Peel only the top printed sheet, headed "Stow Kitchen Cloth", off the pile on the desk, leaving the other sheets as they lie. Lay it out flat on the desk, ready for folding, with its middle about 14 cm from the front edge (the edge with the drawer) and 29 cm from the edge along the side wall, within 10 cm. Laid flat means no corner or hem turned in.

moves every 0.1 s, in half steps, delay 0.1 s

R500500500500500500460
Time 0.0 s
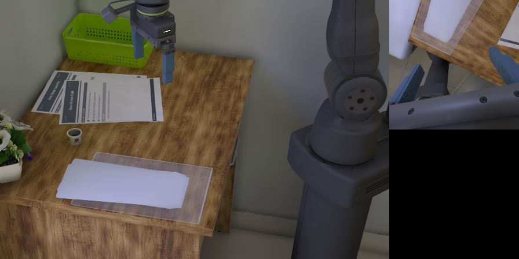C536 R481680552500600500445500583110

R494506510500508500460
R487514527500518500460
R481522542500528500500
R475528552500536500460
R468536560500542500460
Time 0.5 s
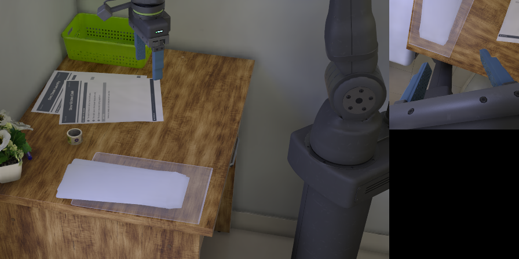C536 R477683559500600500459500591072

R466538564500548500460
R466542568502552501500
R467546571502554501500
R465550570500558500500
R465556570500562500500
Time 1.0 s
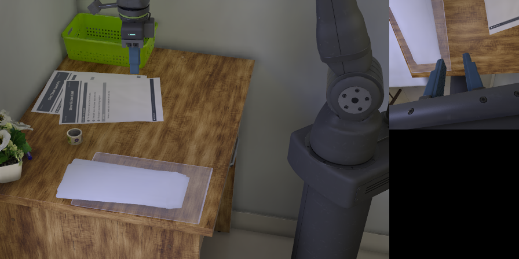C536 R468695578500600500506500600030

R465556565502562501500
R468558565502562501500
R469560563502562501500
R472560558500562500500
R472562553500562500500
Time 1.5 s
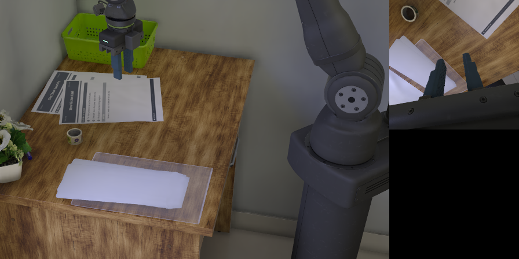C536 R459711595500600500561500579030

R477562549502560501500
R479556541502554501500
R482554536500552500500
R485552531500548500500
R487548527502544501500
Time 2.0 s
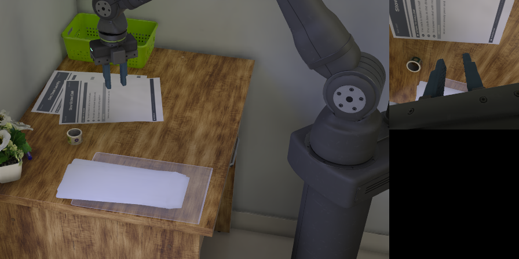C536 R454725606501600500591499541030

R490542522502538501500
R490534517501530503500
R494522510500520500500
R497510505
hold
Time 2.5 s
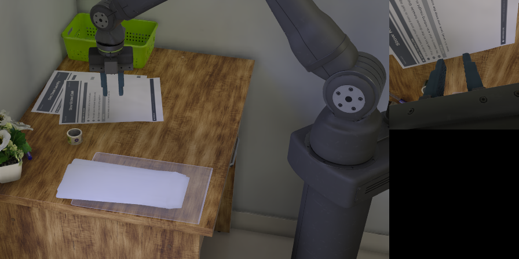C536 R451736612501600500600499509030

hold
R501502498
R501516494
R502534492
R504546489
R502552488
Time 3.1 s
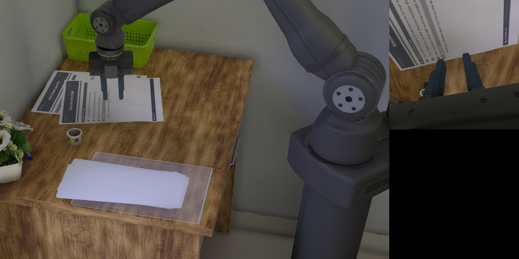C536 R451738611500600500600500509030

R501550489
R501542494
R502532497
R501524498
R500514500
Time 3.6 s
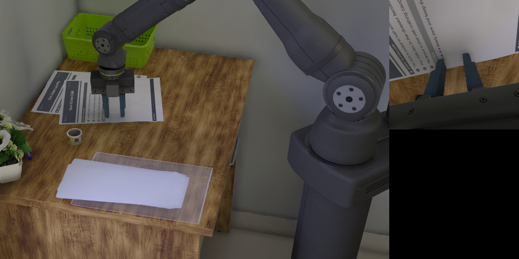C536 R452752609501600500600499509030

R500508500
R500506500
hold
hold
R500506500500500500497
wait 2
R500506500500498500497
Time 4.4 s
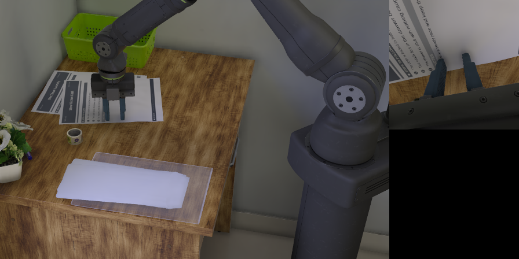C536 R452753609500600500600500509029

hold
R502506501498500499497
hold
R502506501500500500497
hold
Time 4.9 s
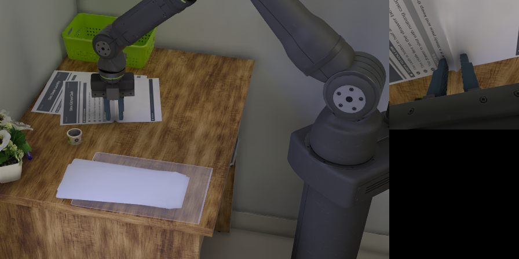C536 R452753609500600500600500510022

R501506498500500500497
hold
R502506501498500499497
hold
R503506499500500500497
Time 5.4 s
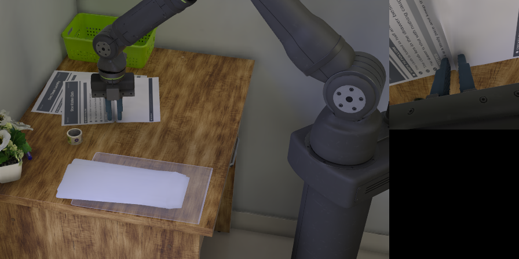C536 R452753609500600501600500510015

hold
R500506500498500499497
hold
R500506500500500500497
hold
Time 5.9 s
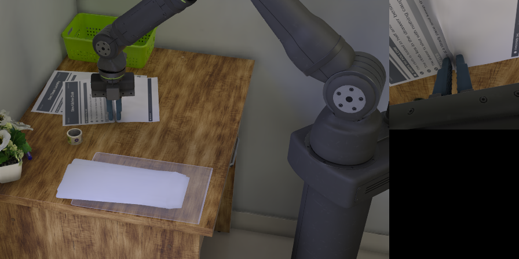C536 R452753609500600500600500510010

R503506499500500500497
hold
hold
R500498500
R500486500
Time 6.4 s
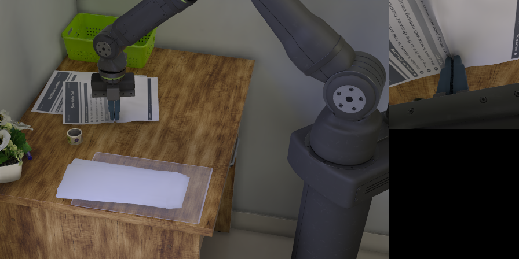C536 R452753609500600501600500510001

R503470499500500500506
R506456501
R512450502
R516448504
R518454505
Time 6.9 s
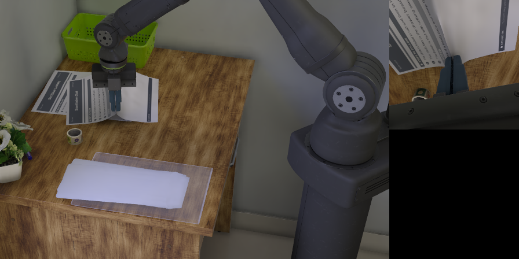C536 R453745609500600501600500510002

R520468505
R515482502
R506494501
R502500501
hold
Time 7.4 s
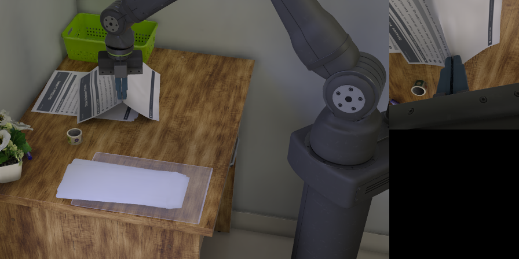C536 R457737610500600501600500510002

hold
R500500500
R506500501
R516500504500494500500
R528500507500486500500
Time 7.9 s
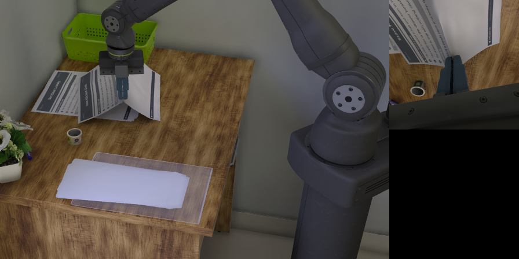C536 R458737610500600501599500511002

R536498509500480500500
R547498510498474499500
R553500512498472499500
R558500515500470500500
R565500516500466500500
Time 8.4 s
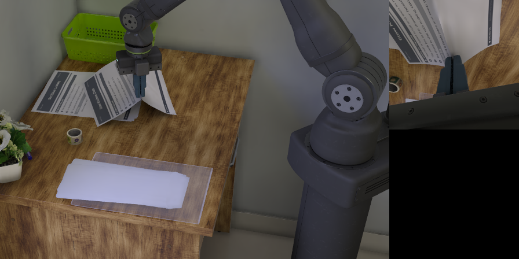C536 R470737613500600500595500532002

R568500518500466500500
R574500516501466498500
R575500517501464498500
R577500518500464500500
R577500518500464500500
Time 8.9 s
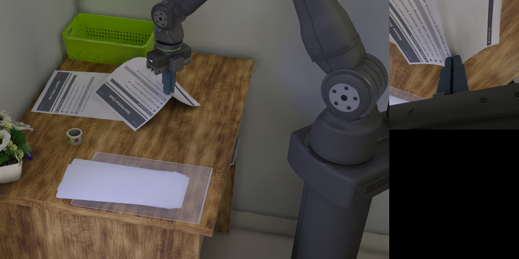C536 R490737618500600500579500562002

R575500517501462498500
R573502518501464498500
R573506518500464500500
R567514515500466500500
R563520515501466498500
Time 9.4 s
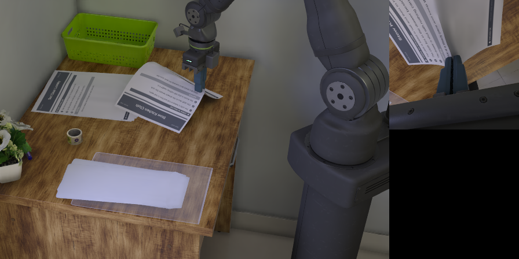C536 R510738623500600500553500585002

R556528515501468498500
R550534512500470500500
R542536510500470500500
R535538508500472500500
R525536505500480500500
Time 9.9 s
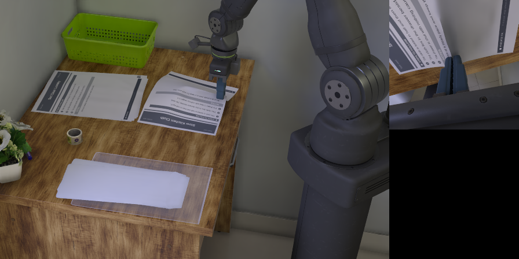C536 R524747626500600500526500597002

R511532501
R502526501
R500518500
R500510500
hold
